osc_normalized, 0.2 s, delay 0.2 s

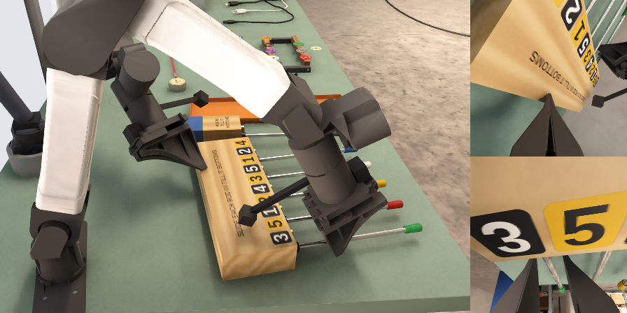R 461 -372 822, 47 -10 -88, 6 99 -8, 32. L 300 -169 859, 37 -65 -66, 33 -58 75, 0. Camera 194 -795 1310, 21 80 -57, 97 -26 0

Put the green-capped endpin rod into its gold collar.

[0.000, 0.000, 0.000, 0.000, 0.000, 0.000, 0.15, 0.007, -0.007, 0.000, -0.001, -0.003, 0.009, 1.00]
